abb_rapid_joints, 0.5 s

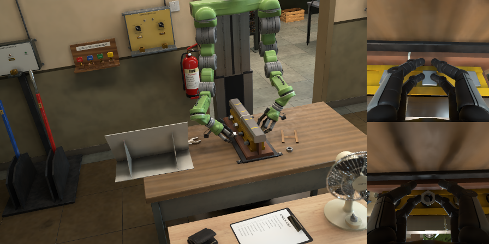R joints 23 10 14 71 99 -141 -138, 489 -189 58, 1 71 -71, -100 1 0, 43, tips 19 -30 147, 18 30 147, -18 21 149, -18 -20 149. L joints -9 -14 59 47 69 -105 -139, 489 -10 62, 0 -59 -81, 100 0 0, 11, tips 18 14 147, 18 -14 147, -18 -14 147, -18 14 146. Torso joints 762. Base. Camera 2098 -610 1099, -87 9 -48, 16 98 -12
T_ROB_R: MoveAbsJ [22.7,10.3,14.0,71.0,98.6,-140.9,-137.9], vmax, fine, tool0;
T_ROB_R: g_MoveTo 43.3;
T_ROB_R: Set_thumb [18.5,-29.8,146.8];
T_ROB_R: Set_index [18.4,29.5,146.9];
T_ROB_R: Set_middle [-18.4,20.8,149.2];
T_ROB_R: Set_ring [-18.4,-20.3,149.4];
T_ROB_L: MoveAbsJ [-8.6,-13.5,59.0,46.5,68.5,-104.7,-139.3], vmax, fine, tool0;
T_ROB_L: g_MoveTo 11.4;
T_ROB_L: Set_thumb [18.2,13.7,146.6];
T_ROB_L: Set_index [18.4,-13.7,146.5];
T_ROB_L: Set_middle [-18.4,-13.8,146.6];
T_ROB_L: Set_ring [-18.4,13.6,146.4];
Set_torso [761.8];
Set_base [0.0,0.0,0.0];

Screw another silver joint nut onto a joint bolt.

T_ROB_R: MoveAbsJ [22.0,11.1,13.6,70.2,98.6,-140.3,-138.3], vmax, fine, tool0;
T_ROB_R: Set_thumb [18.5,-30.4,146.7];
T_ROB_R: Set_index [18.4,29.6,146.8];
T_ROB_R: Set_middle [-18.4,6.0,144.8];
T_ROB_R: Set_ring [-18.4,-5.5,145.0];
T_ROB_L: MoveAbsJ [-9.0,-13.3,58.8,46.4,68.4,-104.3,-139.2], vmax, fine, tool0;
T_ROB_L: g_MoveTo 11.2;
T_ROB_L: Set_thumb [18.2,13.8,146.6];
T_ROB_L: Set_index [18.4,-13.7,146.7];
T_ROB_L: Set_middle [-18.4,-14.3,146.7];
T_ROB_L: Set_ring [-18.4,15.6,147.4];
Set_base [0.0,0.1,0.0];
